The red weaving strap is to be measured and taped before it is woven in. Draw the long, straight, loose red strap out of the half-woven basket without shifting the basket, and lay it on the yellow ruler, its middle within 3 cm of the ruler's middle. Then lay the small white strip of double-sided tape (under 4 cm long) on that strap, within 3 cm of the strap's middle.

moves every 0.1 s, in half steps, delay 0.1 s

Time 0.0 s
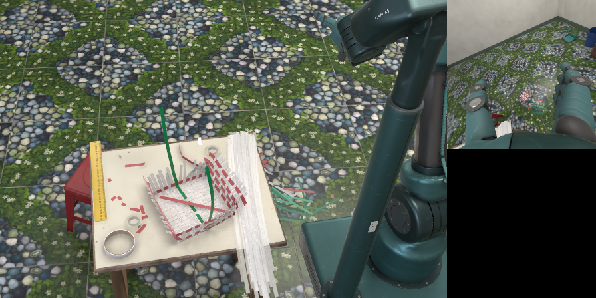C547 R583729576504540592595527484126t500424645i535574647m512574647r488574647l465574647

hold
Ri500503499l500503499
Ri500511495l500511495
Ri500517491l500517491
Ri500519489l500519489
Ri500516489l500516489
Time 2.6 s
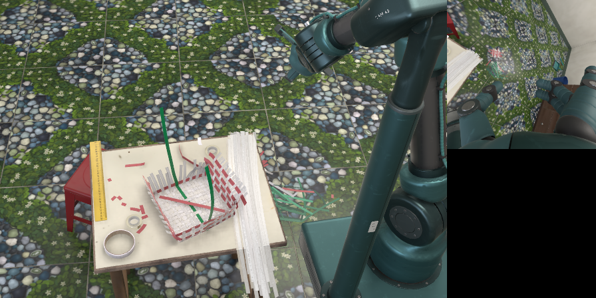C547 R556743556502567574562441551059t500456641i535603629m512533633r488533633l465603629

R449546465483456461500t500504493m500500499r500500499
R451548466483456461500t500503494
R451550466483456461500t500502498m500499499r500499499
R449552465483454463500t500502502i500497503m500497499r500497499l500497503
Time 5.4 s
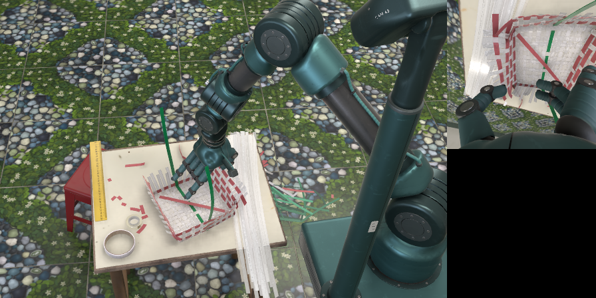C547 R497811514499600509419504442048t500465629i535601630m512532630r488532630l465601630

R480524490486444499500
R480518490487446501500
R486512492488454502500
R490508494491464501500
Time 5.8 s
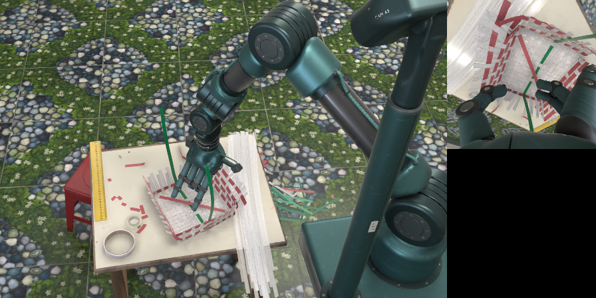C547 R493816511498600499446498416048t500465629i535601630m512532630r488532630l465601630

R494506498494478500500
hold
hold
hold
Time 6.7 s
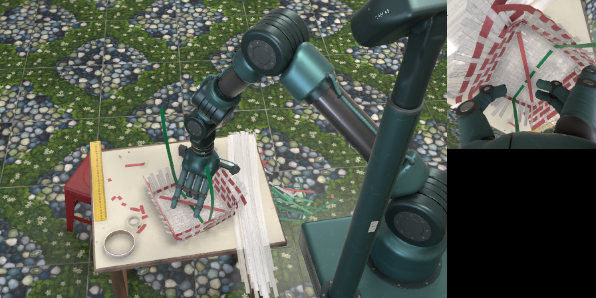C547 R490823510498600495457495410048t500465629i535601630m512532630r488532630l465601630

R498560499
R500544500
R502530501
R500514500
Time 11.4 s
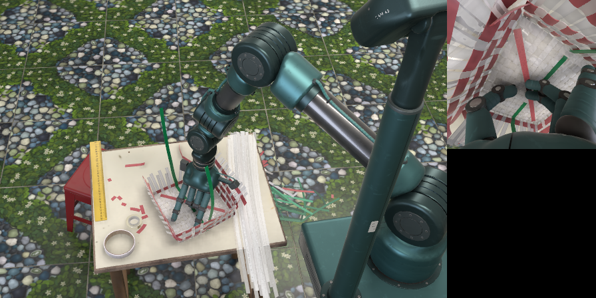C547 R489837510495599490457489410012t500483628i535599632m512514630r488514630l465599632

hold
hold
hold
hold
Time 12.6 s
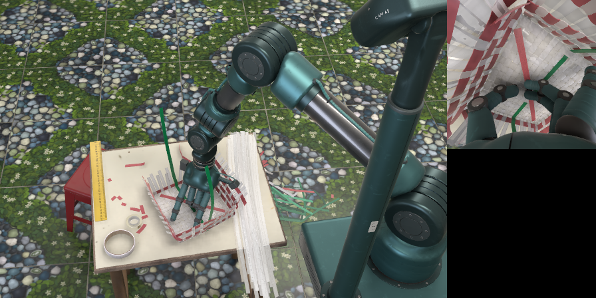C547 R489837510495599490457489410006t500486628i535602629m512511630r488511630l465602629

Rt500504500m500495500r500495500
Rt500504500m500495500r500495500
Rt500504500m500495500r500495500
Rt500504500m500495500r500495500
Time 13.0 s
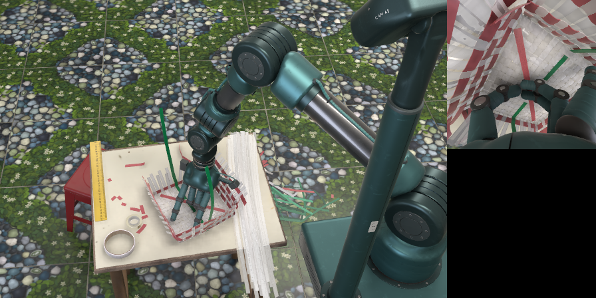C547 R489837510495599490457489410000t500490629i535602629m512506630r488506630l465602629

Rt500504500m500495500r500495500
Rt500505500
Rt500505499
Rt500501499m500499499r500499499
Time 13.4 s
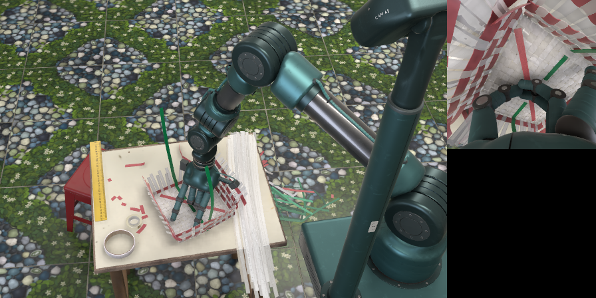C547 R489837510495599490457489410000t500492629i535602629m512502631r488502631l465602629

Rt500503497i500497503m500497498r500497498l500497503
Ri500496504l500496504
Rt500503498i500494505l500494505
Ri500494505l500494505
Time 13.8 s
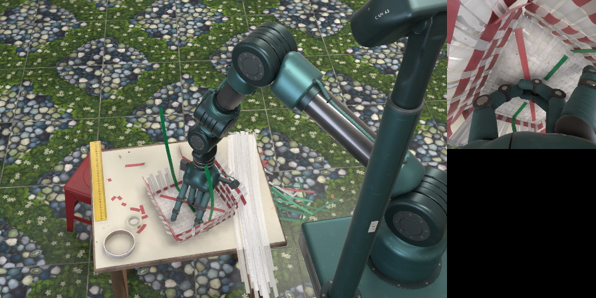C547 R489837510495599490457489410000t500493629i535600631m512502631r488502631l465600631

Ri500496503l500496503
Ri500496503l500496503
hold
Ri500497502l500497502
hold
Ri500498501l500498501
hold
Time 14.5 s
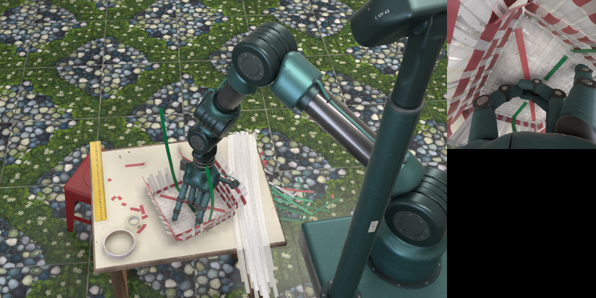C547 R489837510495599490457489410000t500493629i535591638m512502631r488502631l465591638

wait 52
R499498497506500496500
R499496497511500494500t500496500i500502499m500504500r500504500l500502499
R499494497510500496500t500485501i500507495m500517501r500517501l500507495
Rt500477501i500510492m500527500r500527500l500510492
R500502500t500477500i500509493m500523499r500523499l500509493
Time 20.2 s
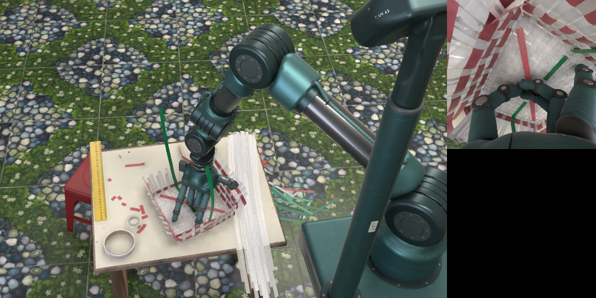C547 R489836509497600495457494410000t500490629i535594636m512507631r488507631l465594636

R500504500t500482500m500516499r500516499
R500506500
hold
R500504500
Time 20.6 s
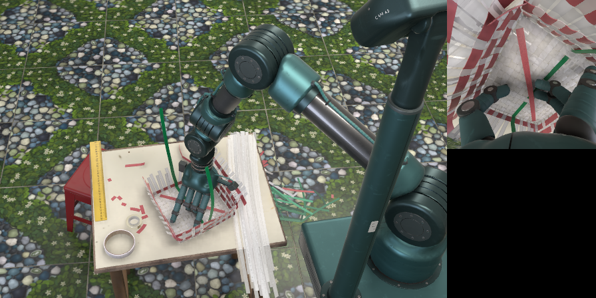C547 R489837510497600496457495410043t500469629i535603629m512531631r488531631l465603629

Rt500497501
hold
Rt500498501
Rt500498500
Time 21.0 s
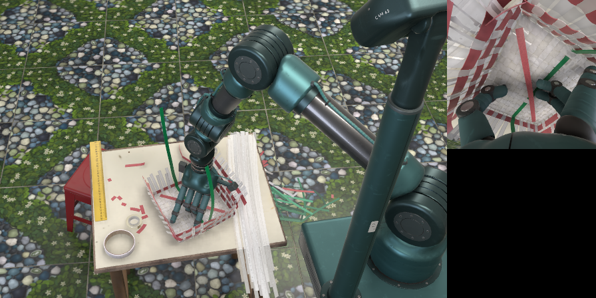C547 R489837510498600496457495410047t500466629i535603629m512532631r488532631l465603629

hold
hold
hold
R500502500501500498500
R500502500503500497500
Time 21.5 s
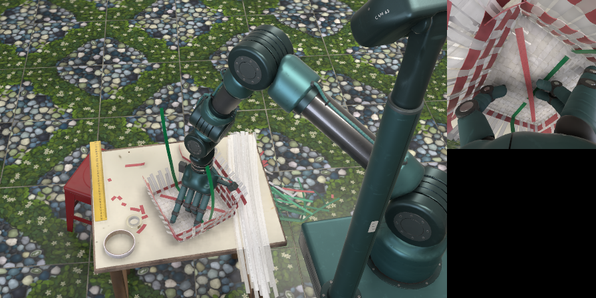C547 R489837510498600496457495410048t500465628i535603629m512532631r488532631l465603629

hold
hold
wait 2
R500502500t500503500m500497500r500497500
Rt500502501m500499500r500499500
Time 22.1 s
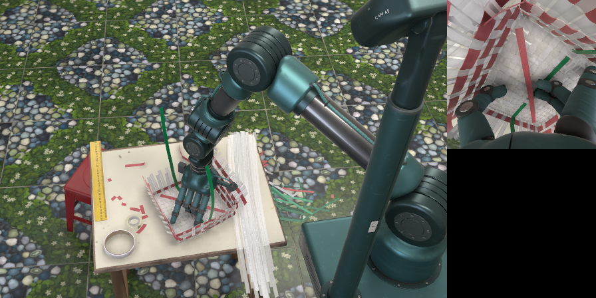C547 R489837510499600497457497410048t500465628i535603629m512532631r488532631l465603629

R500502500502500501500t500504500i500497502m500497499r500497499l500497502
Rt500506498i500493506m500496498r500496498l500493506
R501502498500500500500t500502500i500501499m500499500r500499500l500501499
hold
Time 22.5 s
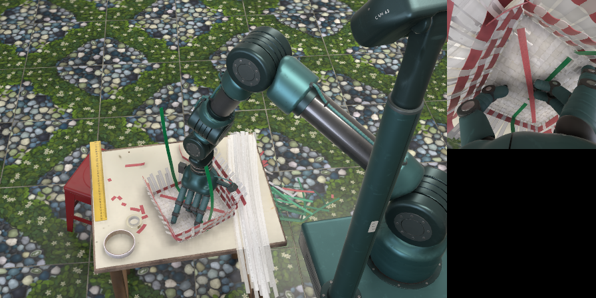C547 R489837510499600498457498410041t500469628i535599633m512528630r488528630l465599633

Rm500501501r500501501
hold
Rt500499501
hold
hold
Rt500499501
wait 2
Rt500500501m500499500r500499500
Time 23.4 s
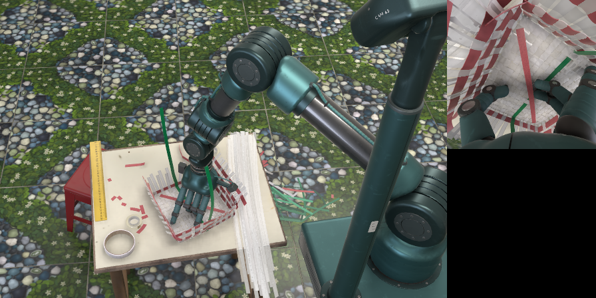C547 R489837509499600498457498410042t500469628i535602629m512529631r488529631l465602629

Rt500504500m500496500r500496500
Rt500508500m500492500r500492500
Rt500511500m500490500r500490500
Rt500510500m500489500r500489500
Rt500508500m500495500r500495500
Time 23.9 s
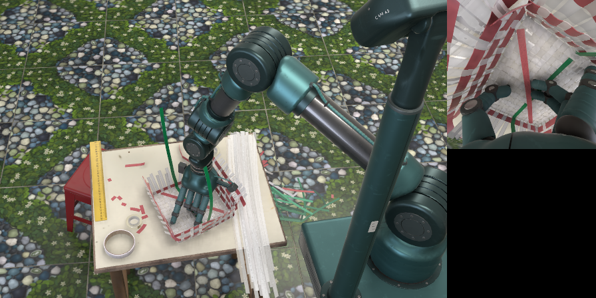C547 R489837510499600498457498410030t500474628i535602629m512522631r488522631l465602629

Rt500501500m500499500r500499500
Rt500498499i500498501m500498499r500498499l500498501
Rt500500498i500495504m500495498r500495498l500495504
Rt500502498i500494505m500494498r500494498l500494505
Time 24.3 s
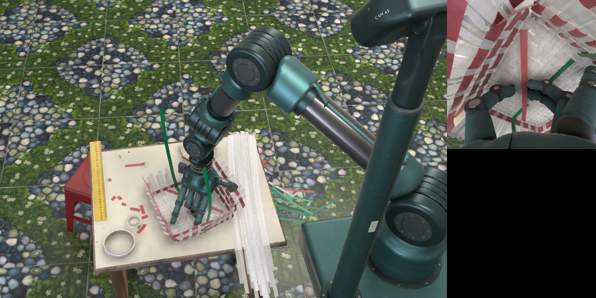C547 R489837509499600498457498410019t500479628i535602630m512517631r488517631l465602630

Ri500494505m500495499r500495499l500494505
Rt500503499i500494505m500496499r500496499l500494505
Rt500503500i500494505m500497500r500497500l500494505
Rt500502502i500505496m500504502r500504502l500505496
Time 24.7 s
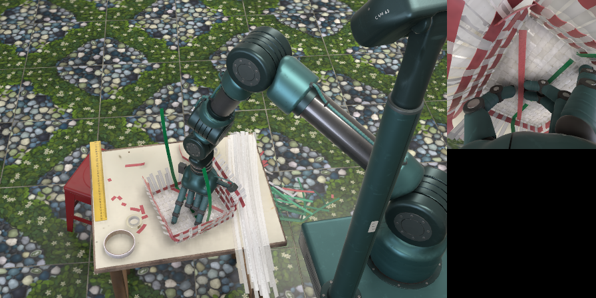C547 R489837509499600498457497410012t500481627i535596634m512511629r488511629l465596634

Ri500508493l500505496
Ri500509492l500506495
Ri500504496l500505496
Ri500500499l500503498
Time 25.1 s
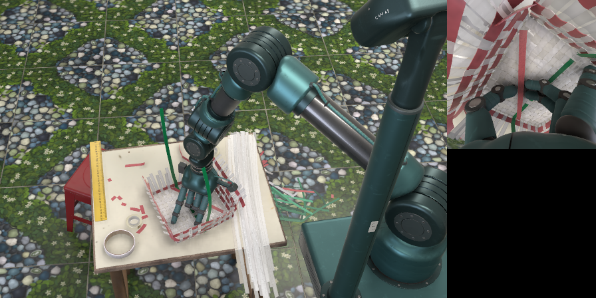C547 R489837510499600498457497410013t500483628i535602629m512514630r488514630l465600631

Ri500499501
hold
hold
hold
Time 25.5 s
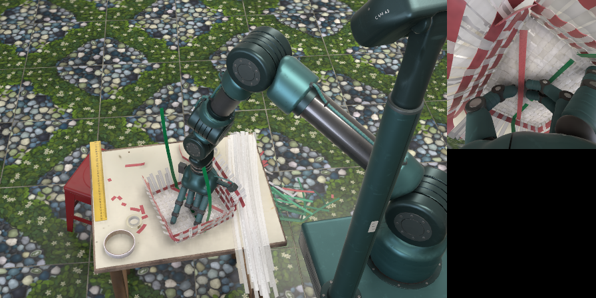C547 R489837509499600498457498410013t500483628i535603628m512515631r488515631l465602629

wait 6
Rt500504500m500496500r500496500
Rt500505500m500495500r500495500
Rm500495500r500495500
Rt500504500m500495500r500495500
Rt500504500m500495500r500495500
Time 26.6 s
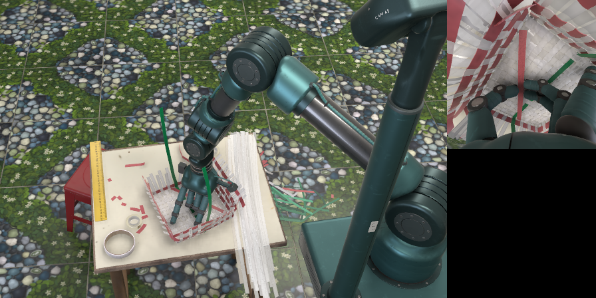C547 R489837509499600498457498410007t500486628i535603629m512511631r488511631l465603629

Rt500499500m500494500r500494500
Rm500498499r500494499
Rt500502498m500498498r500498498
Rt500505498i500498502m500497498r500498498l500496503
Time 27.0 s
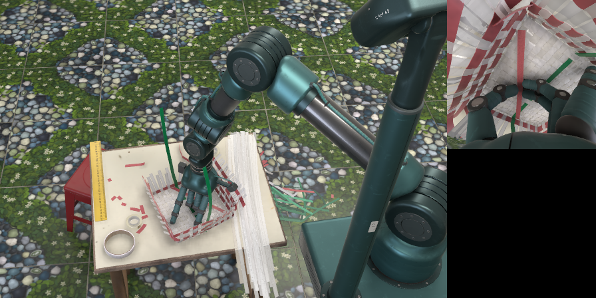C547 R489837509499600498457498410005t500484629i535603629m512509632r488508632l465603629

Ri500496504l500495504
Ri500495504l500495504
Ri500496504l500496503
Ri500496503l500496503
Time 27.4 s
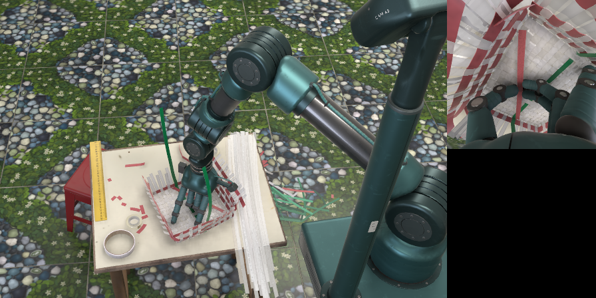C547 R489837510499600498457498410005t500485629i535599632m512509631r488508631l465598632

Rl500496503
Ri500499501
Rl500497503
Rl500497503
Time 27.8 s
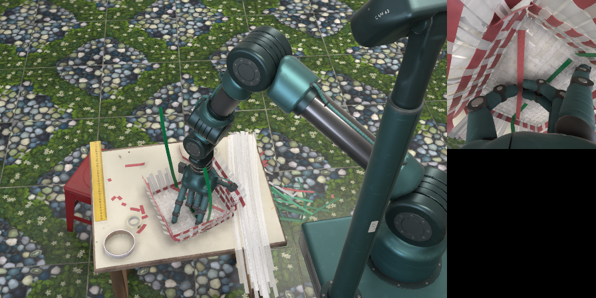C547 R489837509499600498457497410005t500485629i535595636m512509631r488508631l465595635

Rl500496503
Rl500497502
Rl500498501
R500504500500500500500l500497502
R499504502493500501500
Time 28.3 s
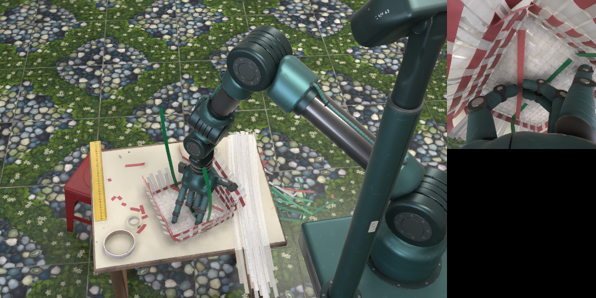C547 R489837509498600498457497410005t500485629i535596635m512509631r488508631l465594636

R501502503488500504500
R501502503490500504500l500497502
hold
hold
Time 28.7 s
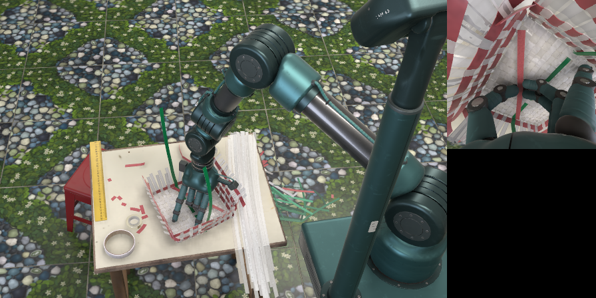C547 R489837510497600492457491410005t500486629i535596635m512509632r488509632l465592638

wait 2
R502500501
R500498500
R500494500
R500490500
R498482499
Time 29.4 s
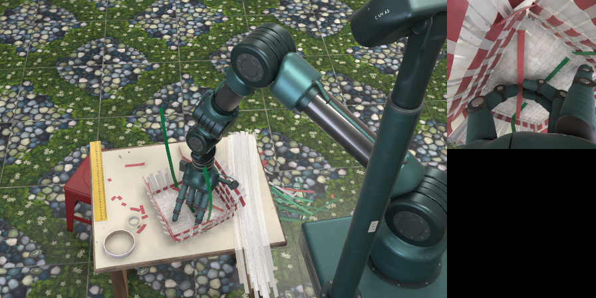C547 R489837509496600492457491410005t500486629i535596635m512509632r488509632l465591638

R497476497
R496468494
R495460491
R489450489
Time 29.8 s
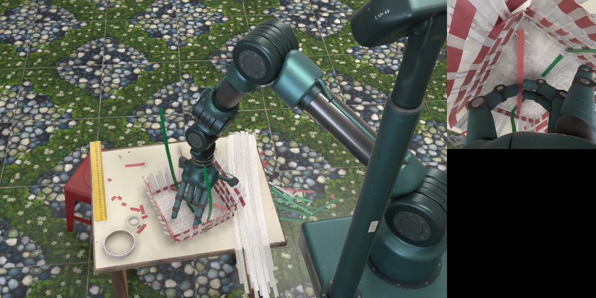C547 R489833509496600492457491410005t500485629i535596635m512509632r488508632l465591638

R486444488
R482442486
R482446486
R480454486
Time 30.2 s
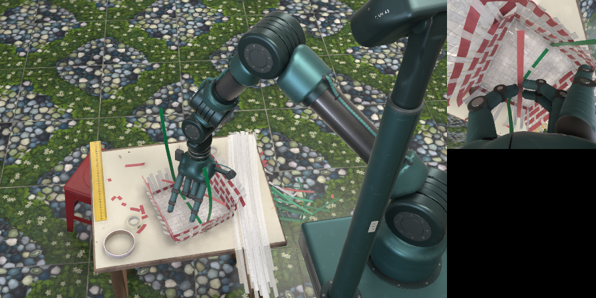C547 R486822507496600492457491410005t500485629i535596635m512509631r488508631l465591638

R479466487
R485482490
R493492495
R500498500
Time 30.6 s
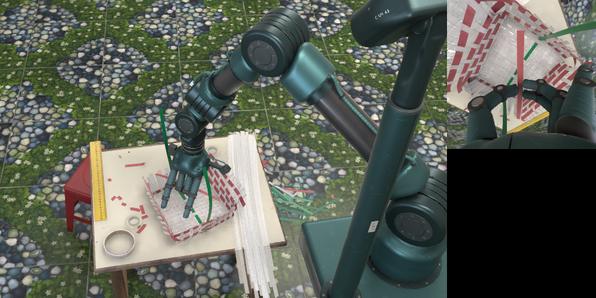C547 R483815504496600492457491410005t500485629i535596635m512509631r488508631l465591638

hold
hold
R474498496500502500500
R447494494500504500500
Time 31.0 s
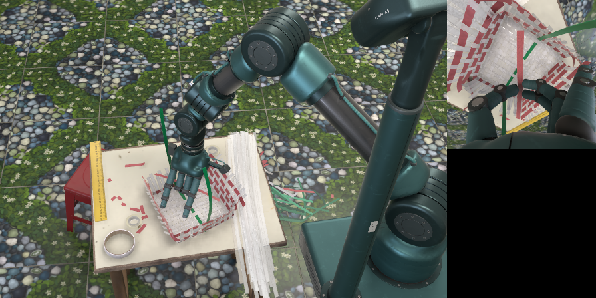C547 R483815504496600492457491410005t500485629i535596635m512509631r488508631l465591638

R418494500500514504500
R409496511500526506500
R410500520501534509500
R416500527500538511500
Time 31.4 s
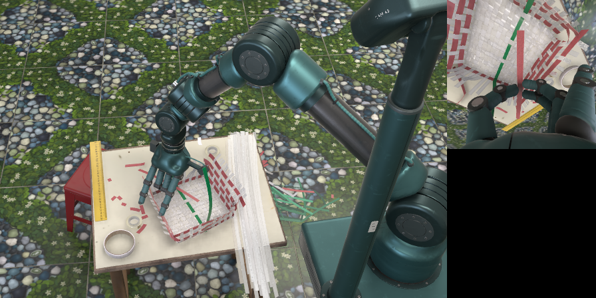C547 R467814505493599492447490416005t500485629i535596635m512509631r488508631l465591638

R424502530500540511500
R428504529500540511500
R426504529502542512500
R426504529502540512500
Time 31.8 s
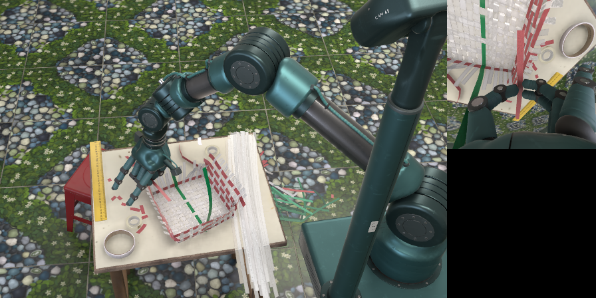C547 R452814511485599496427486433005t500485629i535596635m512509631r488508631l465591638

R426502529502540512500
R425504531500540511500
R425504531500540511500
R425508531500540511500
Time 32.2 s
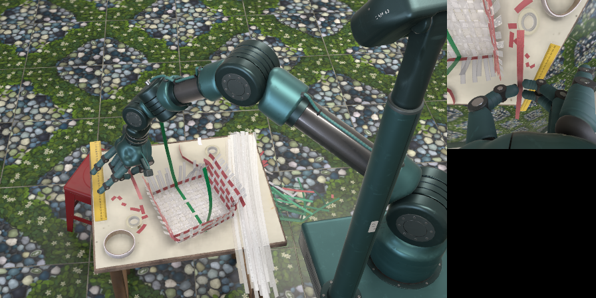C547 R438815516478597501413481455005t500485629i535596635m512509631r488508631l465591638

R421520531502536512500
R418534532503530510500
R424554530501518507500
R434564525
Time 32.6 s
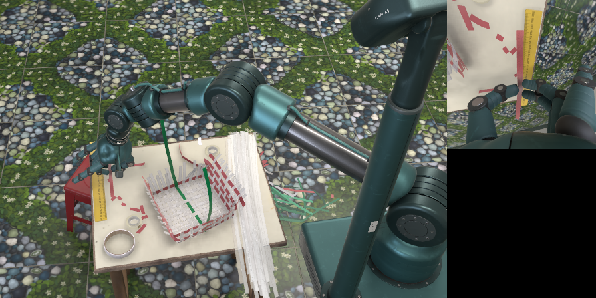C547 R422819523473596507406475476005t500486629i535596635m512509631r488508631l465591638

R448562522
R461548517
R477526510
hold
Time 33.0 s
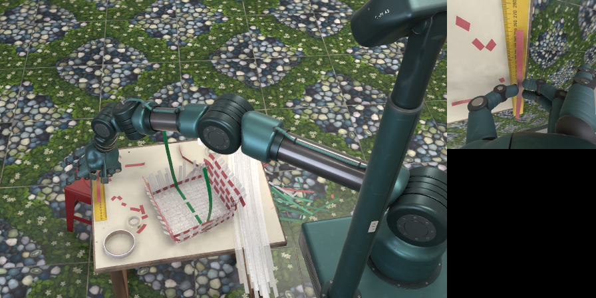C547 R413830527472596508406475477005t500486629i535596635m512509631r488508631l465591638

R497500501
hold
R500500500500502500500
R500500500
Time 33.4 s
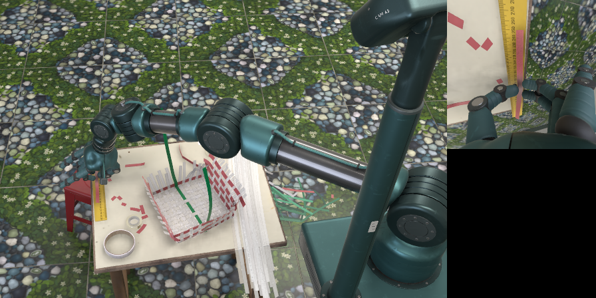C547 R412831527472596508406474477005t500486629i535596635m512509631r488508631l465591638

hold
hold
hold
hold
